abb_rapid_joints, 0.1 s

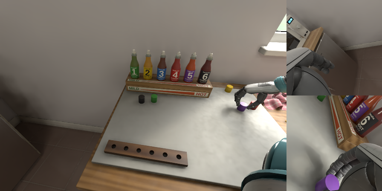R joints -18 54 75 76 86 -95 -60, 272 -684 45, 5 1 -100, 96 26 5, 24, tips 15 28 124, 24 67 125, 6 68 125. L joints 121 84 -53 118 96 -105 34, 402 398 323, 0 0 -100, -100 0 0, 96, tips 15 12 123, 21 -106 124, 4 -106 125. Torso joints 184. Base. Head -36 39. Camera 193 -50 448, 63 -45 -63, -58 -81 0
T_ROB_R: MoveAbsJ [-18.4,53.9,75.2,75.6,85.8,-95.0,-60.4], vmax, fine, tool0;
T_ROB_R: g_MoveTo 24.2;
T_ROB_R: Set_thumb [15.0,28.0,124.0];
T_ROB_R: Set_index [24.2,66.7,125.5];
T_ROB_R: Set_middle [6.5,67.7,124.9];
T_ROB_L: MoveAbsJ [120.9,84.2,-53.4,117.8,96.0,-105.3,33.8], vmax, fine, tool0;
T_ROB_L: g_MoveTo 96.0;
T_ROB_L: Set_thumb [15.2,12.0,123.1];
T_ROB_L: Set_index [21.2,-105.7,124.2];
T_ROB_L: Set_middle [4.1,-106.2,125.3];
Set_torso [184.3];
Set_base [0.0,0.0,0.0];
Set_head [-35.5,38.7];

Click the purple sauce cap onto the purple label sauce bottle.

T_ROB_R: g_MoveTo 9.4;
T_ROB_R: Set_thumb [16.8,41.7,120.0];
T_ROB_R: Set_index [22.9,59.3,123.5];
T_ROB_R: Set_middle [6.4,61.7,123.1];
Set_base [-0.2,0.1,0.0];
